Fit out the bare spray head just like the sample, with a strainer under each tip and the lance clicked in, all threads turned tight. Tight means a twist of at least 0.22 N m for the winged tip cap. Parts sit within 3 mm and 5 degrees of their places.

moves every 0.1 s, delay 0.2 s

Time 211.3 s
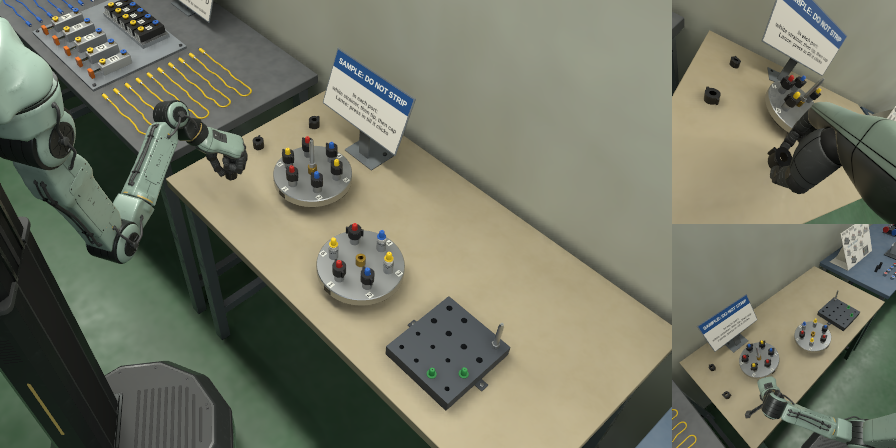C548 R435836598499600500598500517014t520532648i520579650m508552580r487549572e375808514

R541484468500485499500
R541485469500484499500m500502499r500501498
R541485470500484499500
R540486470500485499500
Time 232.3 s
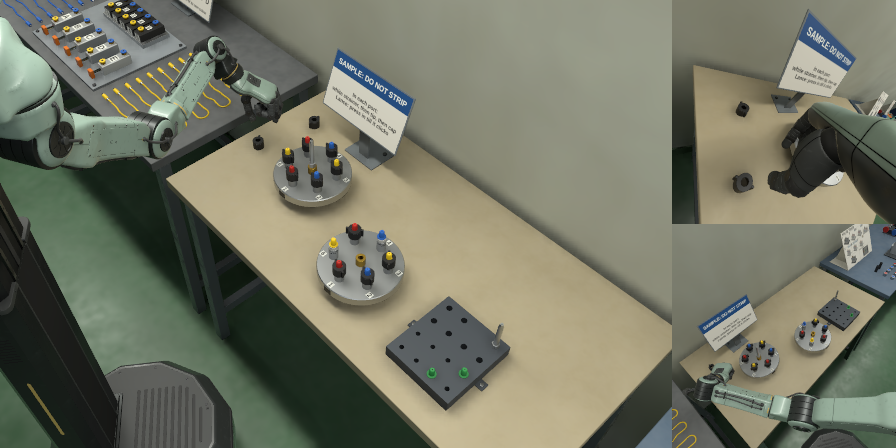C548 R453833649500600499600500491028t520524649i519589650m508552589r487548580e394775566

R498528504501496500500
R500519501
R501511499
hold
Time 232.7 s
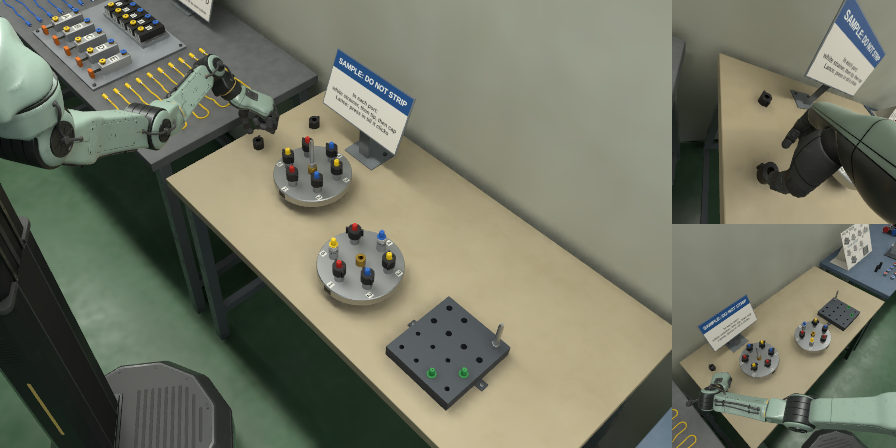C548 R450848653500600499600500499028t520524649i519589650m508552589r487548580e393771570

hold
hold
hold
hold
hold
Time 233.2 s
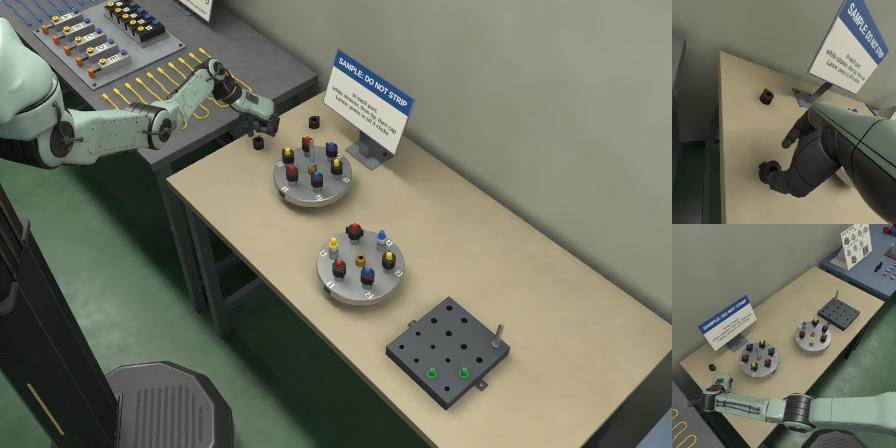C548 R451850653500600500600500499028t520524649i519589650m508552589r487548580e393771570

R500500499
hold
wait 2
R495506498
R490512496t500501500i500497500
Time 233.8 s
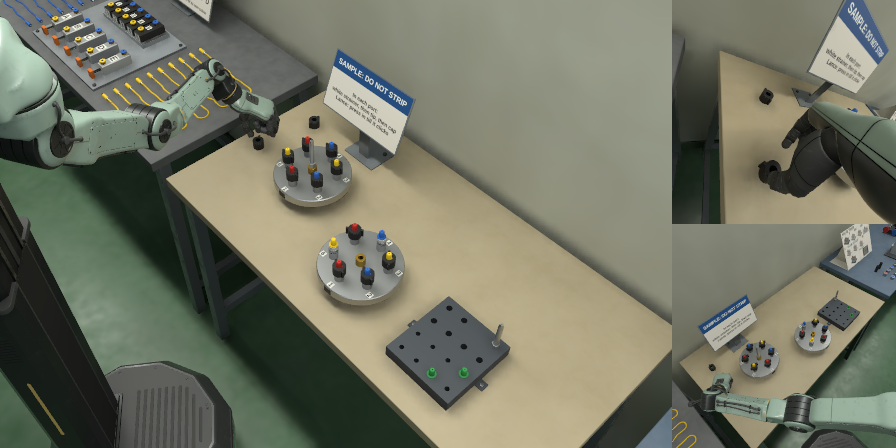C548 R451850652500600500600500499028t520524649i519589650m508552589r487548580e393771570

R492516497t500502500
R497516499t500506499i501493499m500500498r500500498
R499512500t500502500i500497500m500501500r500500501
R500506500t499504500i500495500m500500501r500500501
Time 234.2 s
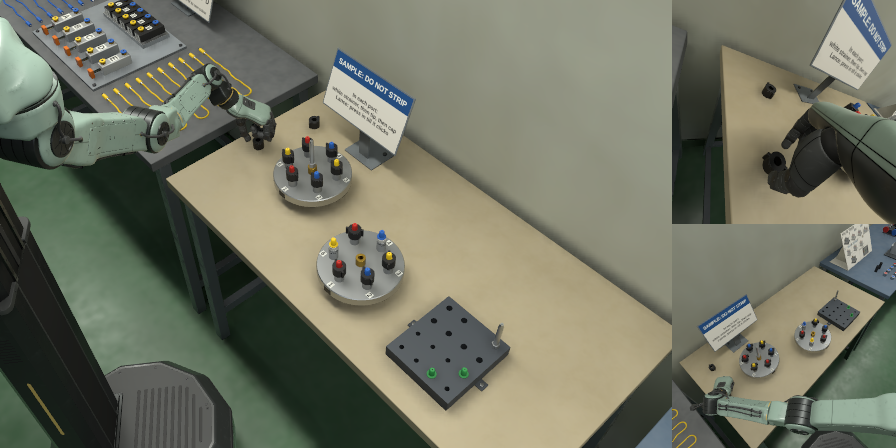C548 R448854651500600500600500499026t520524649i520587650m508552589r487548580e392772569

R500502500i500496500r500500501
Rt500503500i501494500
Rt500504500
Ri500497500
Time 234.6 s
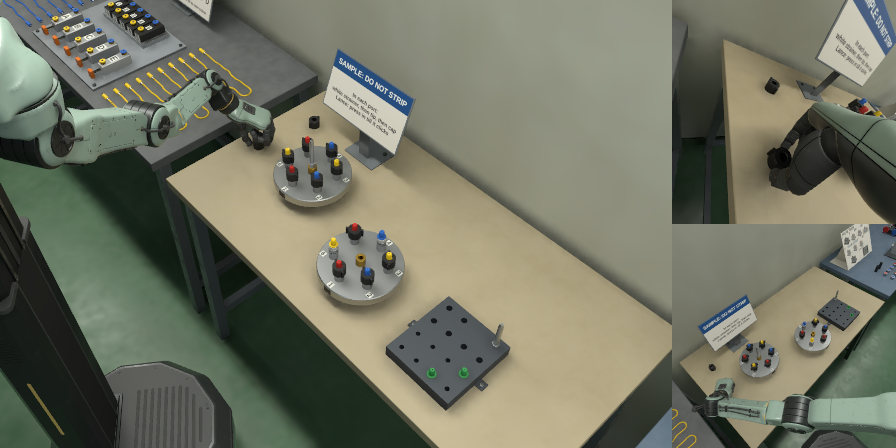C548 R448858651500600500600500499019t519529648i520582650m508552590r487548580e392770571

Rt501502500i500497499
Rt501505499i501493498m500500497r500500497
R500495500t501510498i501489497m500499496r500500496
R501489499500499500500i501489497
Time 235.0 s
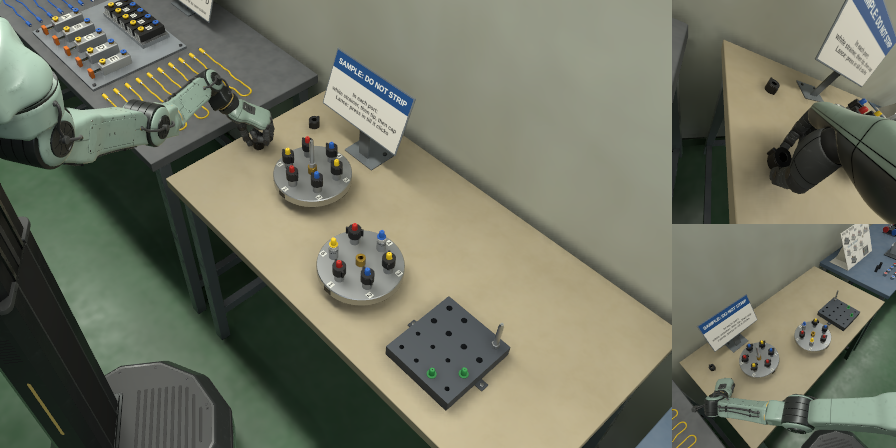C548 R448858652500600500600500499017t519530649i520580650m508552590r487548580e392770571

R501483496500497500500t500511497i501489497m500500496r500500496
R502481492500496500500t500512497m500500496
R503480491500496500500m500500496r500500497
R504479489500496500500t501511498m500500496r500501497
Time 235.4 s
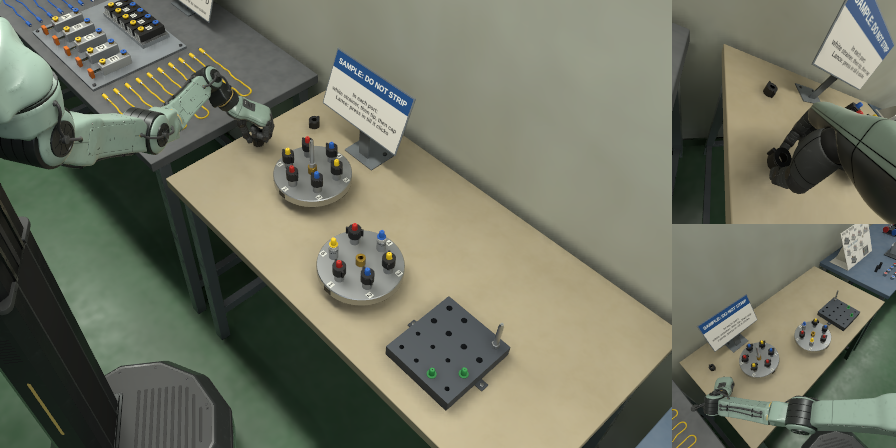C548 R448853651500600500600500501015t520531649i521578650m508552586r487548576e391775567

R505479484500494500500
R506479480500493500500m500500496r500501497
R507479477500493501500
R510478472500492501500m500501497r500501497
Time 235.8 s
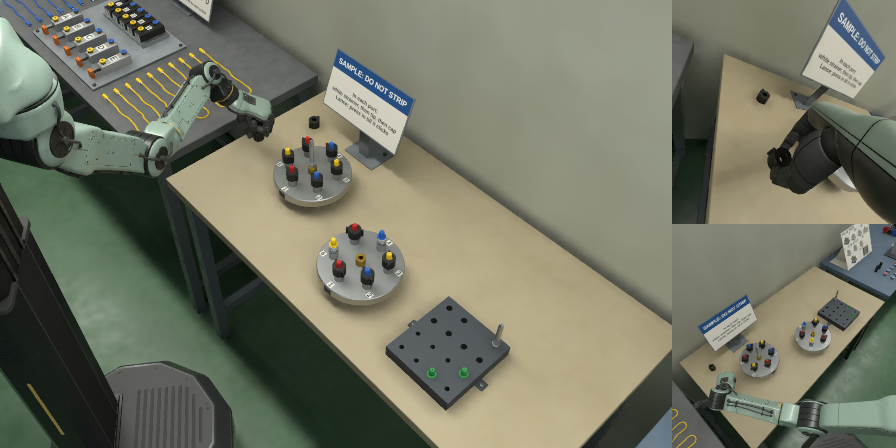C548 R449844646500600500600500508015t519531648i520578650m508552580r487549571e390784558

R511479467499491500500
R514479462499489500500
R516478458500487500500m500501499r500501499
R519479455500485500500
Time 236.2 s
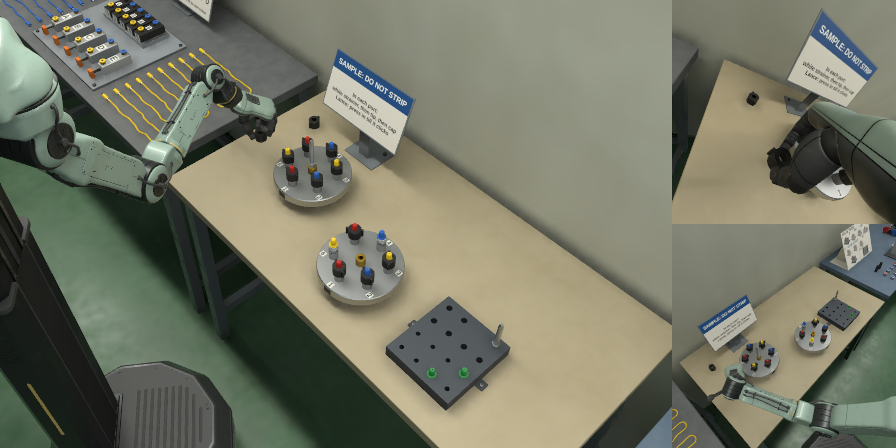C548 R453834633500600500598500521015t519531648i520578650m508553577r487550568e390793545

R521481453499485500500
R523483453499485500500
R524484455499484501500
R526485456499483501500
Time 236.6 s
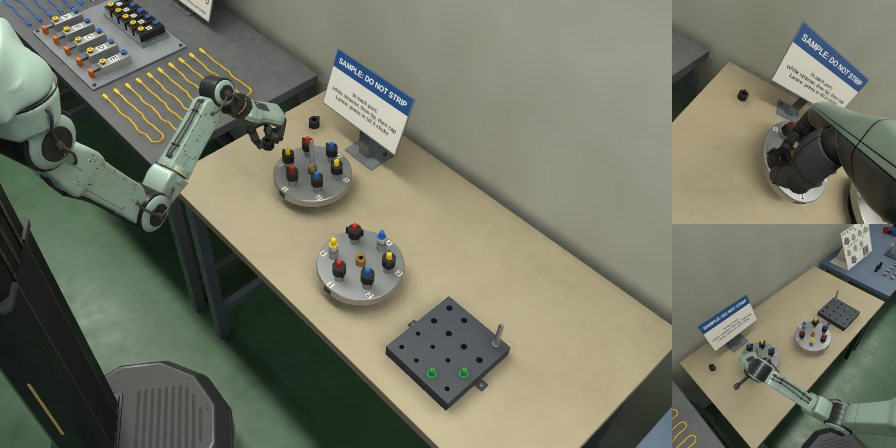C548 R460825614501600501591499541016t519531648i520578650m508554576r486551567e391801530

R528487456500483500500
R530488456500484500500
R531489456500484500500
R533490458499483500500
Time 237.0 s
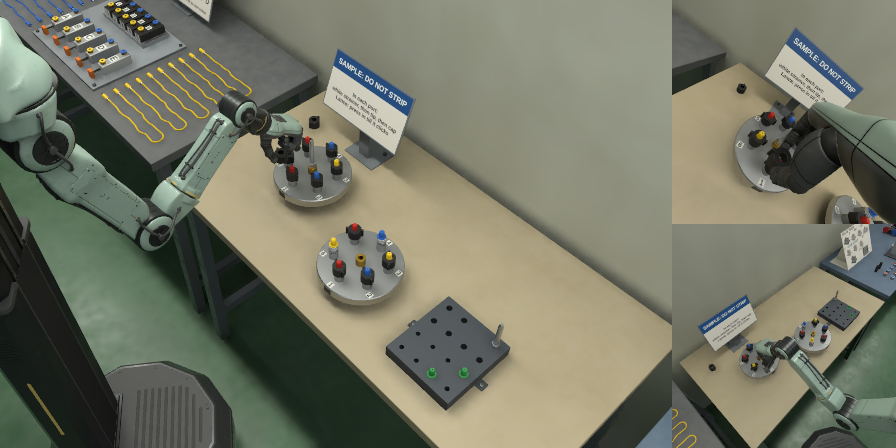C548 R471818593500600500577500563016t519531648i520578650m508554576r486551567e395803519

R535492460499483500500
R537493461500484501500
R538494462500485501500
R540495463499485500500
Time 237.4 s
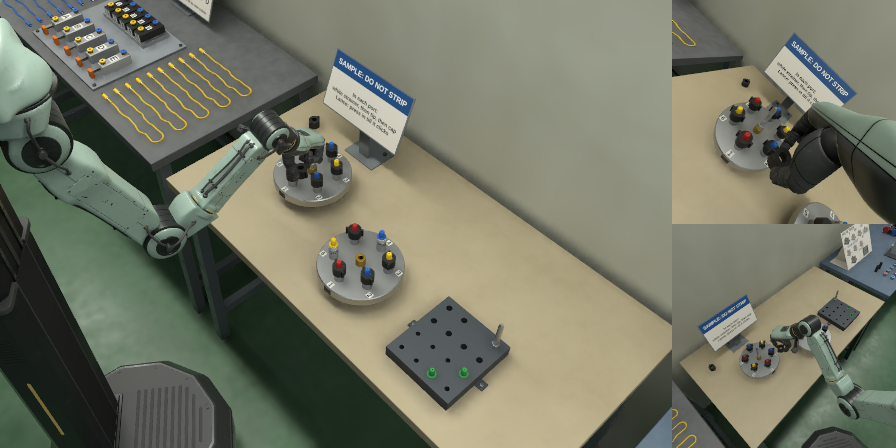C548 R485814574501600500558499581016t519531648i520578650m508554576r486551567e405801513

R541497465499485500500
R542499467500486500500
R543500468500486500500
R541502470500488500500
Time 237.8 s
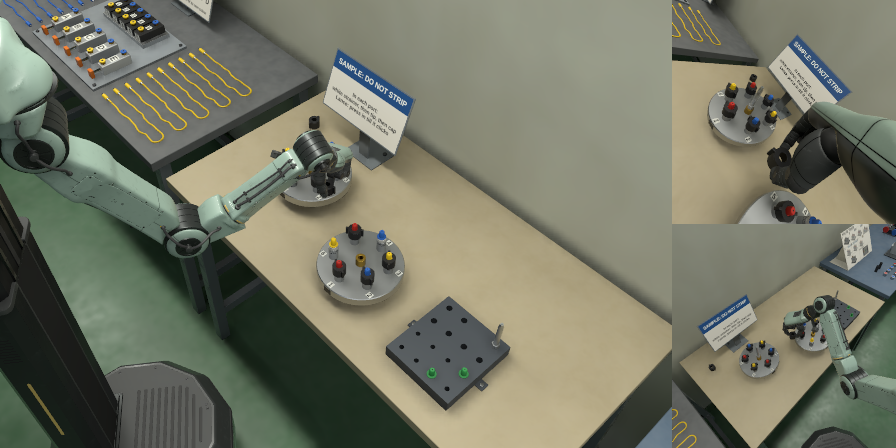C548 R502812557500600500537500593016t519531648i520578650m508554576r486551567e421793508

R537505474500490499500
R534507478500491499500
R529509482499493499500
R525513485499494499500
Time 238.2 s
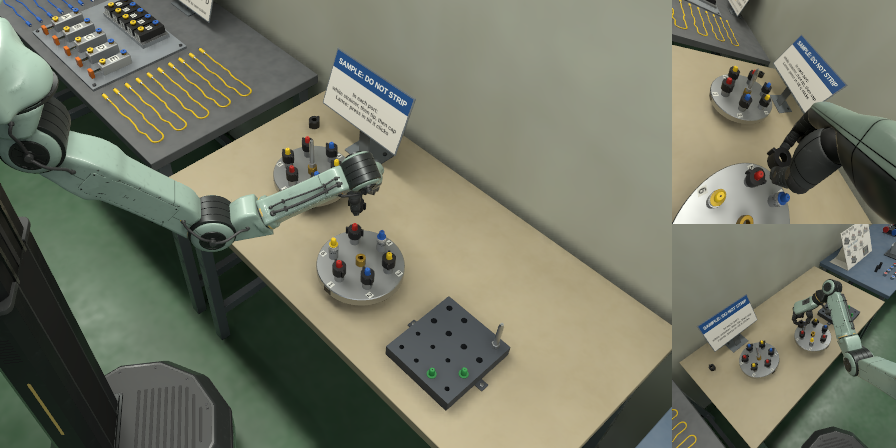C548 R520813544499600500519500598016t519531648i520578650m508554576r486551567e438781502

R522516487500494499500
R515519491500496499500
R507523496500498499500
R502521499
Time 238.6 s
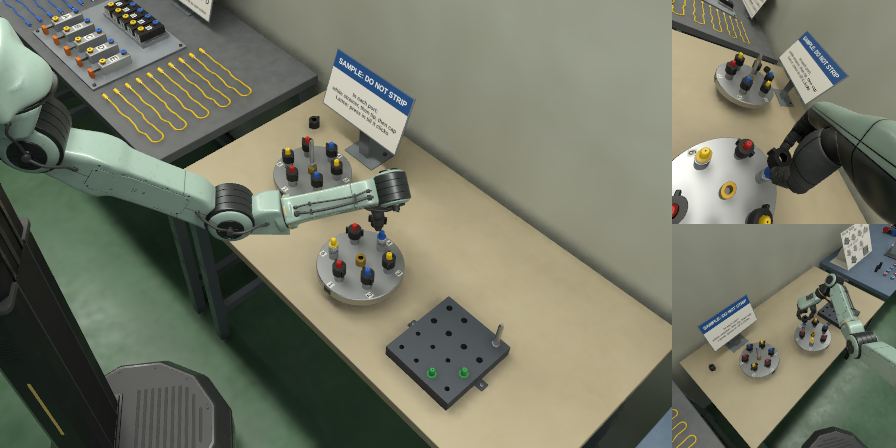C548 R531819536499600500508500600016t519531648i520578650m508554576r486551567e449768499

R500515500
R499509500
hold
Rt500511498
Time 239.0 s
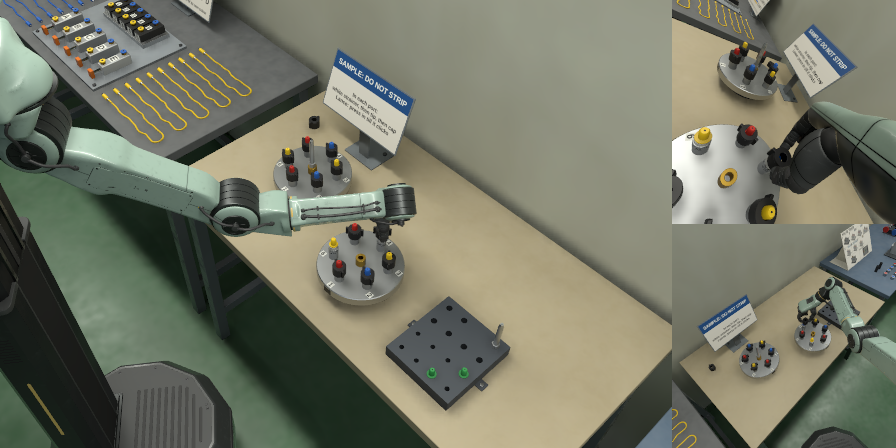C548 R533828535500600500506500600016t519531648i520578650m508554576r486551567e451765499

hold
hold
R500500501500499500500
R500501502
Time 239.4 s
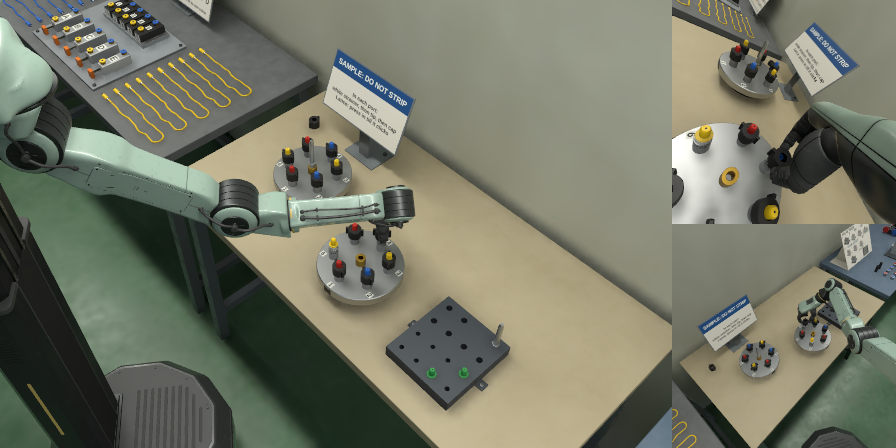C548 R533828535500600500506500600016t519531649i520578650m508554576r486551567e451766499

R500502502
R500504501
R500505500
R500505500
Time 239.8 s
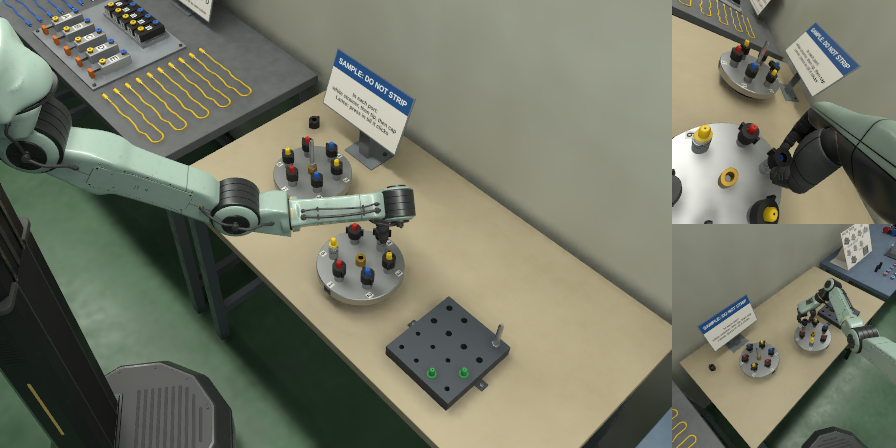C548 R533829535500600500505500600016t519531649i520578650m508554576r486551567e451765499

R500505500
R500505500
R500505500
R500505500
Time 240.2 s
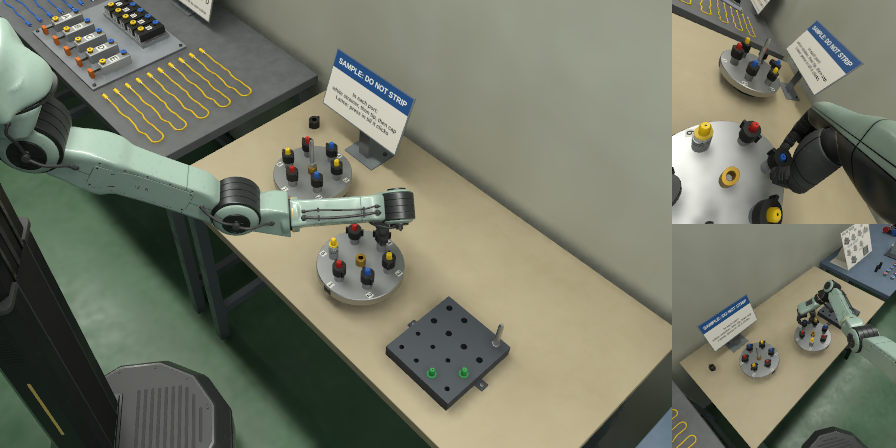C548 R533831535500600500505500600016t519531649i520578650m508554576r486551567e452765499

R500504500
R499505500
R499505500
R500503499
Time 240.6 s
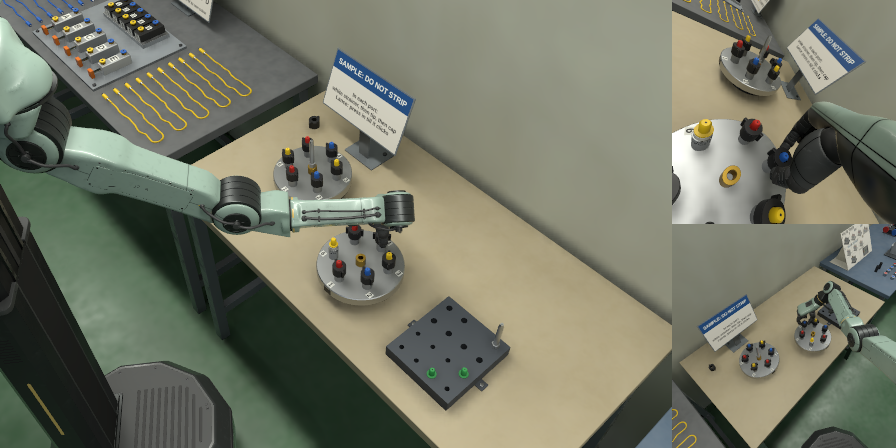C548 R533833536500600501505499600016t519531649i521578650m508554576r486551567e452764499

hold
hold
R500501499500509500500
R501501499500518500500
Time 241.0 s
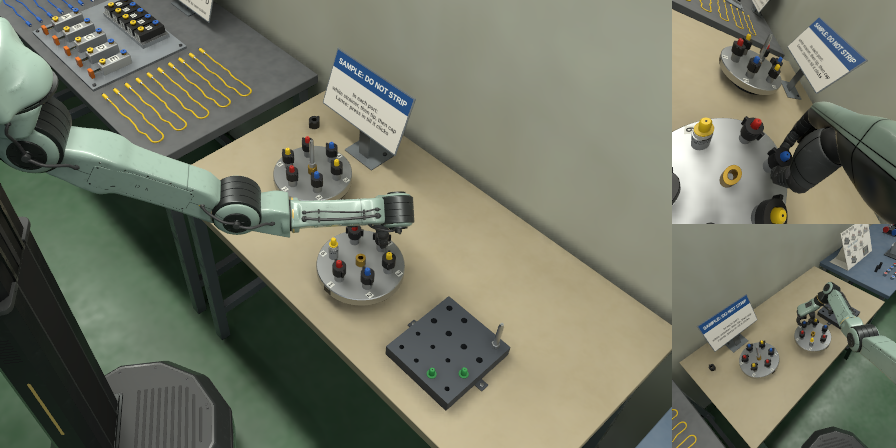C548 R533834536500600500505500600015t518532648i520579650m508554576r486551567e452764499

R500501499500521500500
R500501499500522500500
R501501499500522500500
R501501499500526500500
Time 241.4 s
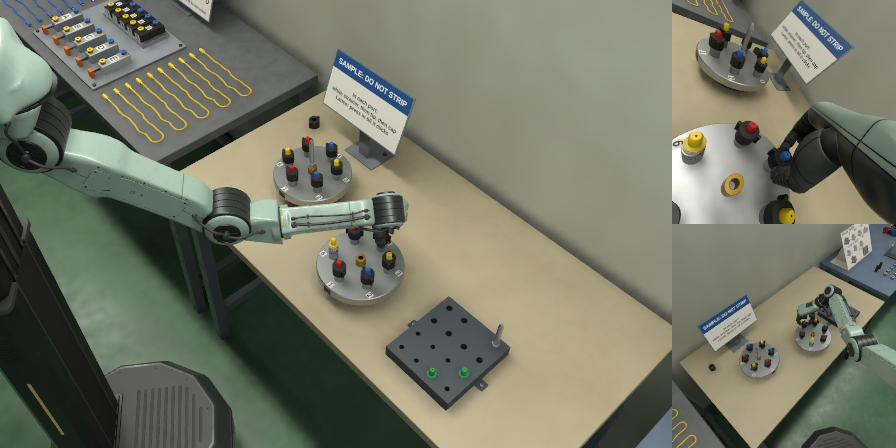C548 R533834536500600500526500597015t518532648i520579650m508554576r486551567e445774499

R501501498500531500500
R501501498500533500500t501510498i501490498
R501501498500524499500t501504499i501495499
R501501499500510499500t499500500i500500499
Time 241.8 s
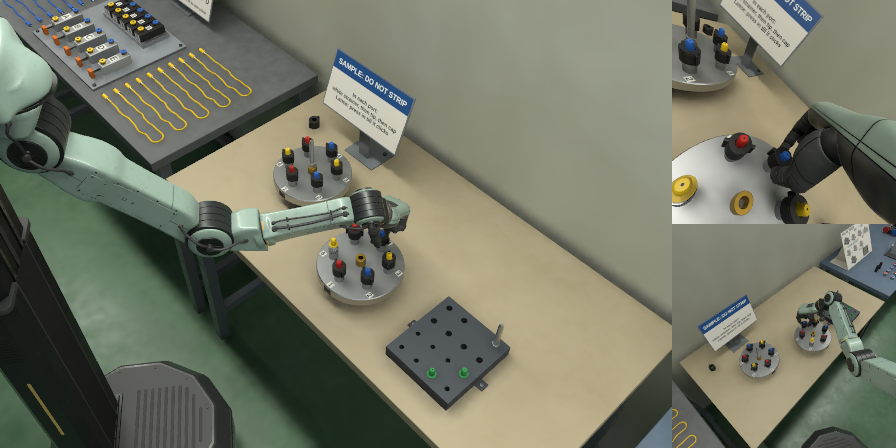C548 R534834535499600500562500579015t519532649i520579650m508554576r486551567e434785500

R501501499t500499500i500501500
hold
Rt500499500i500501500
Rt500498500i500501500
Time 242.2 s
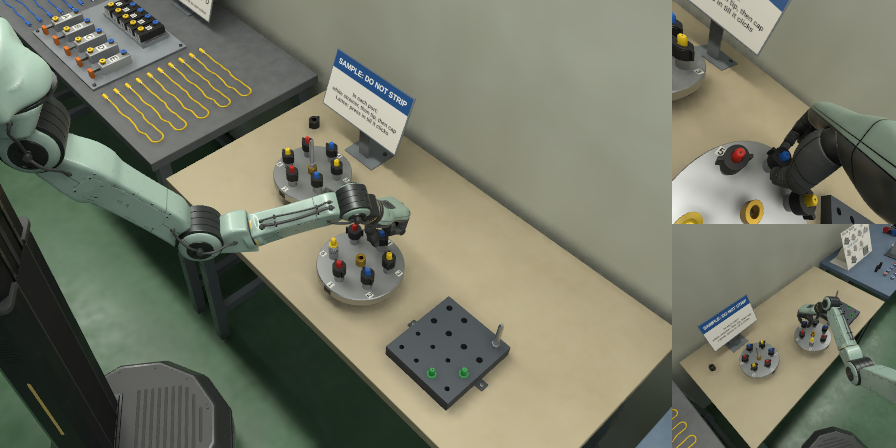C548 R534834535500600501577500564017t519530649i520580649m508554576r486551567e429789501

Rt499494500i499506500m500499502r500499502
Rt500494500i499507500m500499507r500498506
Rr500499506
Rm500500507r500499507
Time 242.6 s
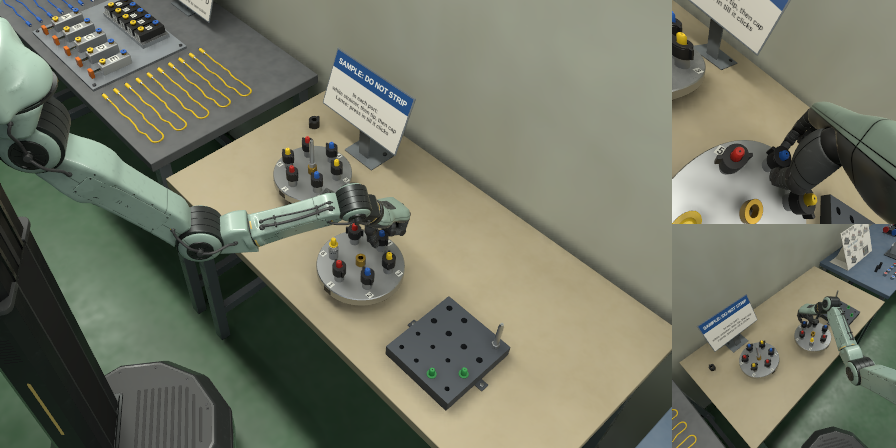C548 R534834535500600500577500564021t519528649i520582650m508553576r487551568e429789501

Ri500501500m500500507r500499506
Rr500499505
R499500491r500499503
R497499478m500500502
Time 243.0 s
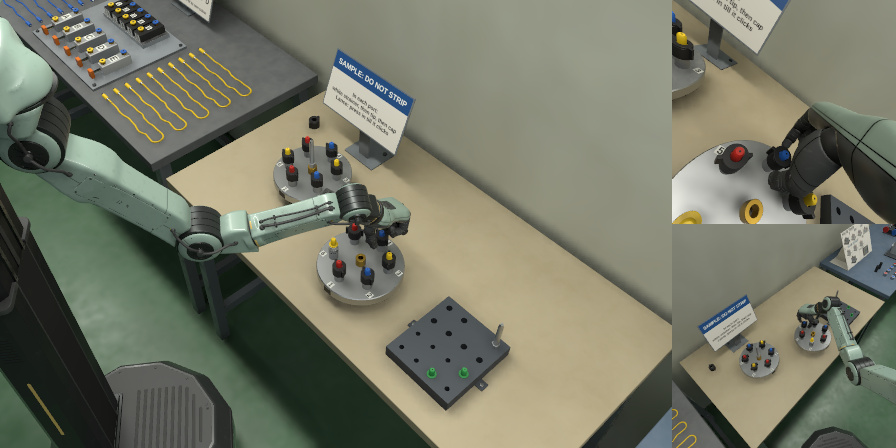C548 R534834535500600500577500564027t519524649i519588650m508552585r487549576e429789501

R494499473r500500501
R491499477
R486500484
R481500490
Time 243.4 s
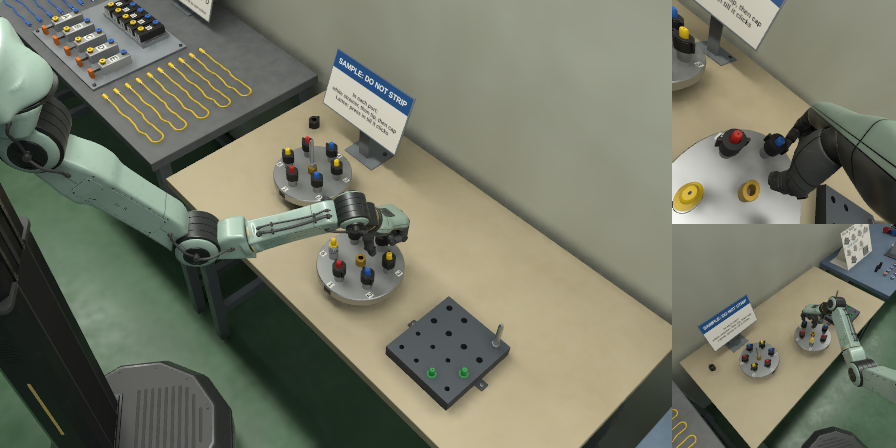C548 R532834527500600501577499564028t519523649i519589650m508552589r487548579e427790498

R479500498499500501500i500497500
R479500506
R483501515
R490502521i501498500
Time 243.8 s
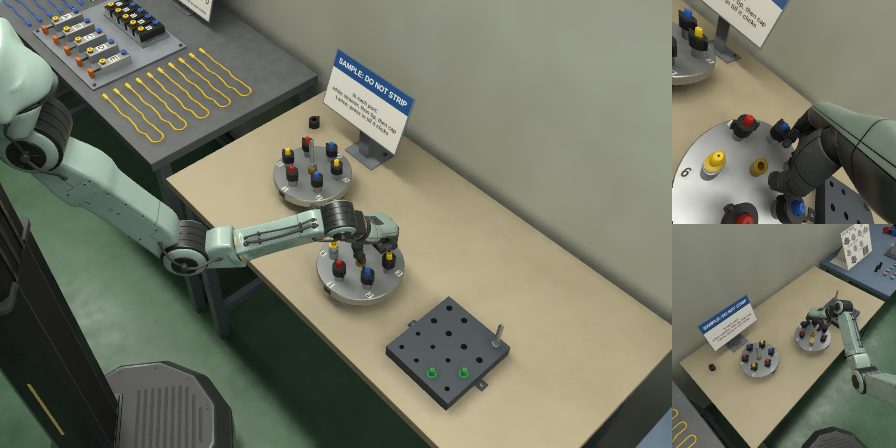C548 R525834523500600500577499564028t519523649i519590650m508552590r487548580e420795496

R499501523
R507501523
R515501518i500502500
R520501510500500500500i499504500
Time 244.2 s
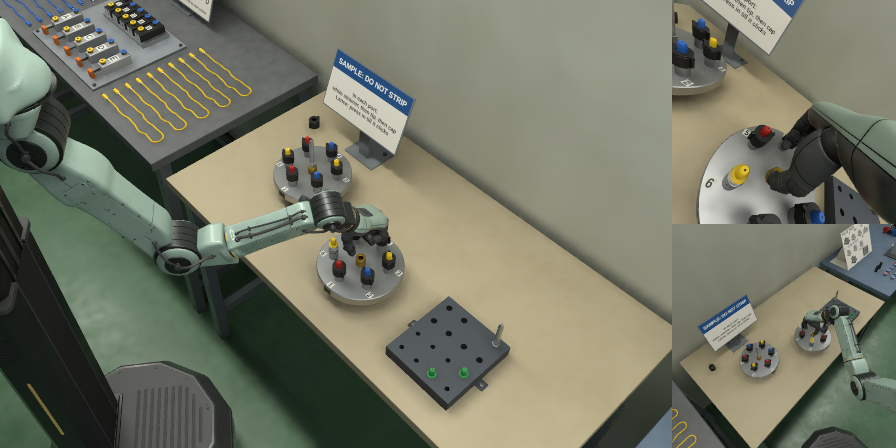C548 R520834530500600500577500564026t519523649i520585650m508552590r487548580e417797499

R523500500i499505501
R523499491i498507501
R520500481i497506501
R512501476
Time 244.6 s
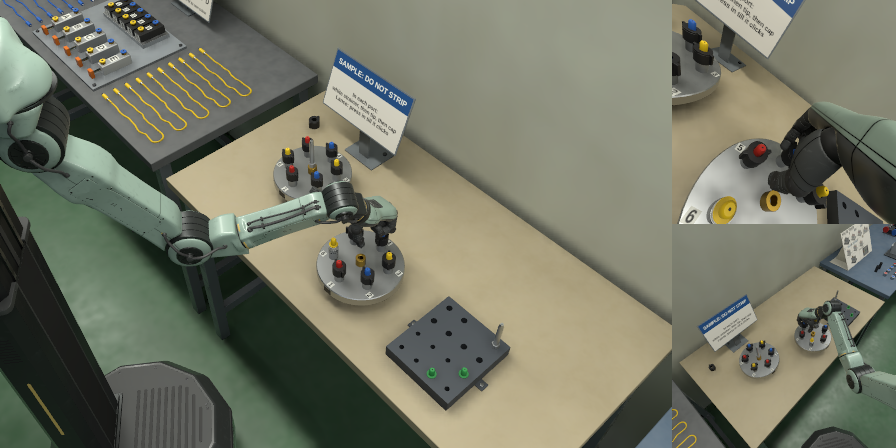C548 R527834536499600500576501564026t519523649i521586650m508552590r487548580e424792501

R501500476i499498499
R492498479i500497499
R484499486i500495499
R480500492i500495500
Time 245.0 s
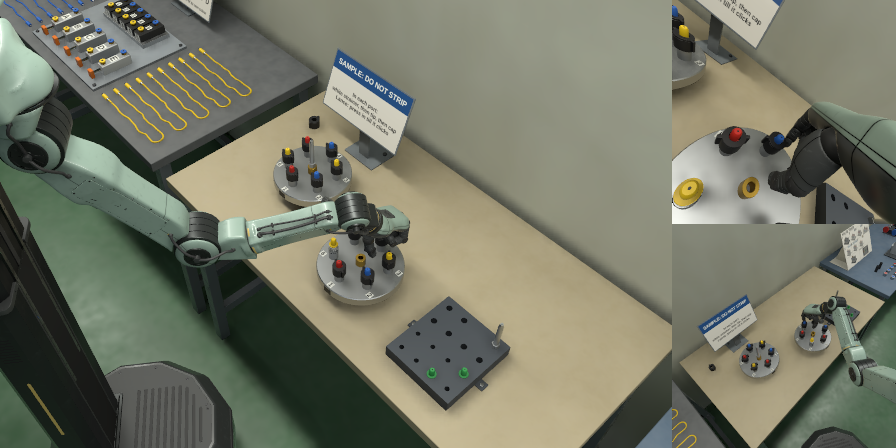C548 R532834527500600500577500564030t519524649i518594651m508552590r487548580e427790498

R479500500i501494500
R480500507
R484501515i501495499
R491501521
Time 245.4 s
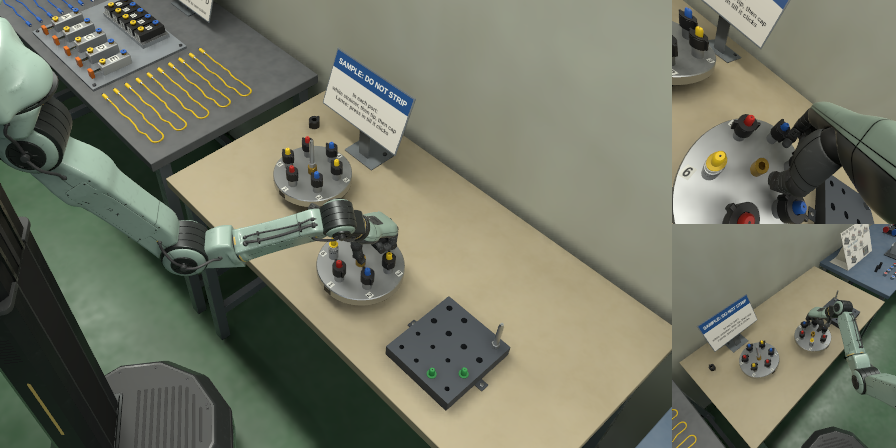C548 R524834523500600500577500563029t519523649i519590650m508552590r487548580e420795496

R501500522
R509501520
R515501515i500502501
R521501508i499505501
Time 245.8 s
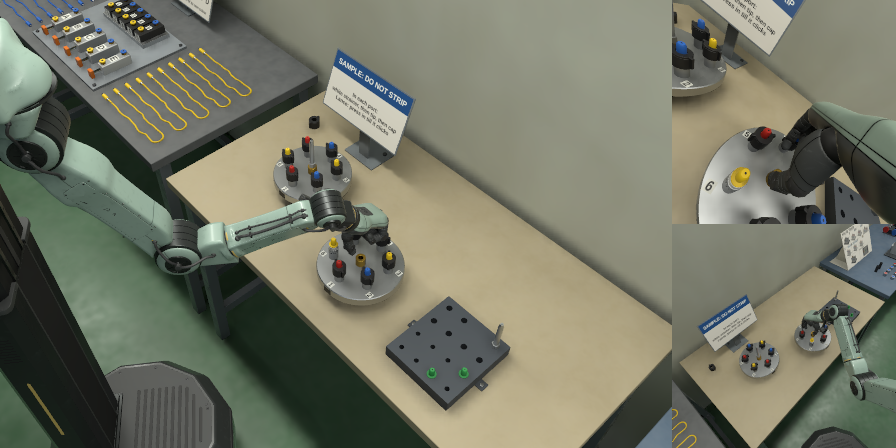C548 R521834531500600500577500563026t519523649i520585649m508552590r487548580e417797499

R523500499i498508501
R523500489i498508501
R518500479i497506501
R510500475
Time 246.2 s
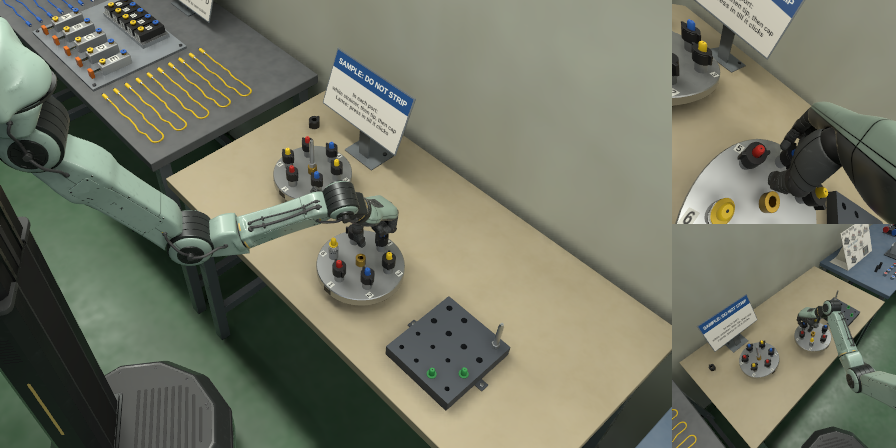C548 R527834536499600500576501565026t519524649i521586650m508552590r487548580e424792501

R499500476i499499500
R490499480i500497499
R483500487i500495499
R480500492
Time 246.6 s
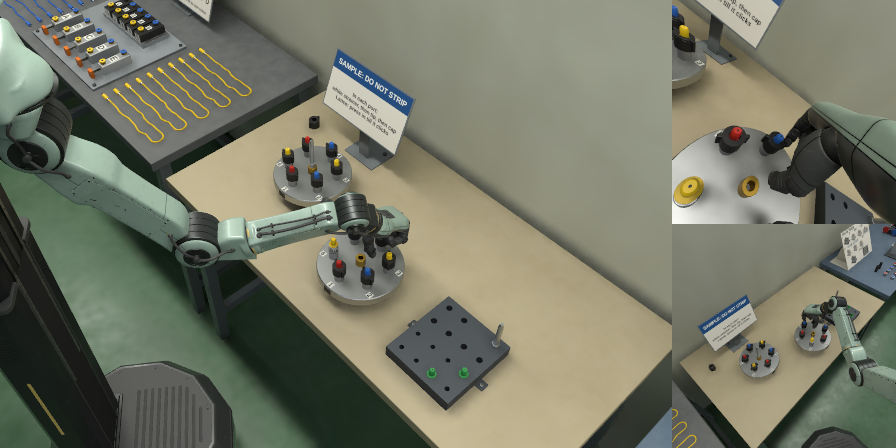C548 R532834526500600500577500564030t519524649i518594651m508552590r487548580e427790498

R479500501i501495499
R481500509i501495499
R486500517i501495500
R493500521
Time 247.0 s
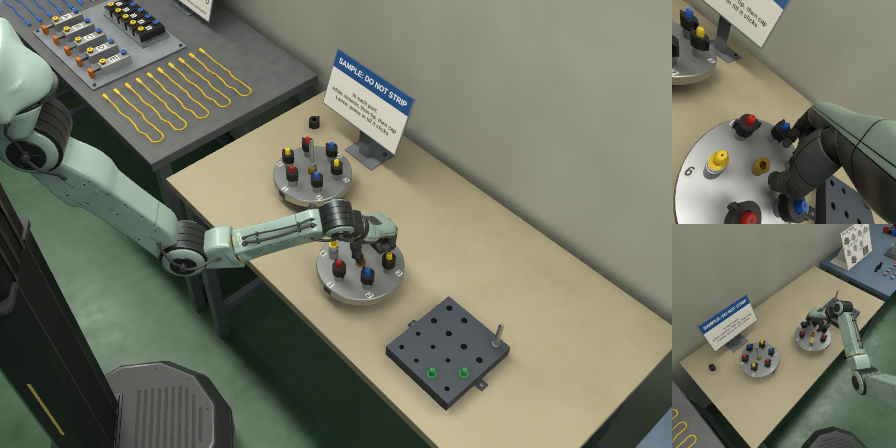C548 R524834523500600500577500563029t519523649i519591650m508552590r487548580e420796496

R502500522
R510501520
R516501515500505500500i500502500
R519500509500513500500i499504500
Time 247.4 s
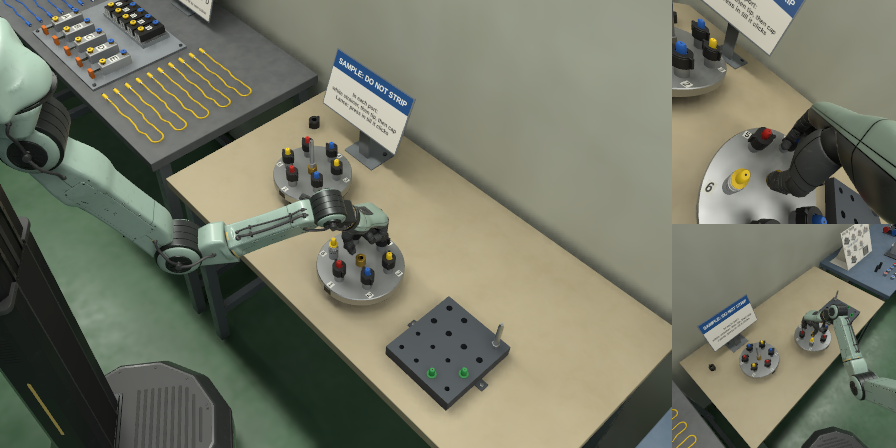C548 R521834531500600500577500563026t519523649i520585650m508552590r487548580e418797499

R520500501500518500500i498507501
R519500492500520499500i498507501
R513500483499520499500i497505500
R505500480500519500500
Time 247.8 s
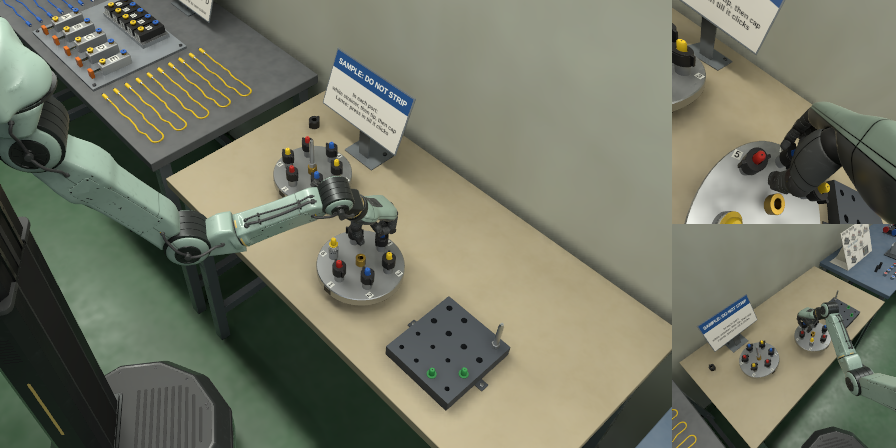C548 R527834537499600500586501551026t519523649i521586650m508552590r487548580e422794503

R503499492500519499500
R507499508499519499500i499498500
R506500513499513500500i500497500
Ri500497500
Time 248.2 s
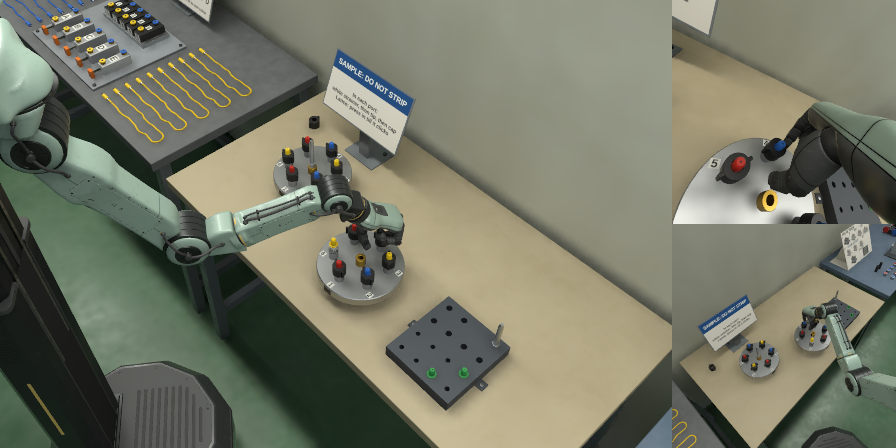C548 R531834531500600501597500524030t519524649i519592650m508552590r487548580e421794504

R501500501
R500499499500500499500i500499500
hold
Ri500499500
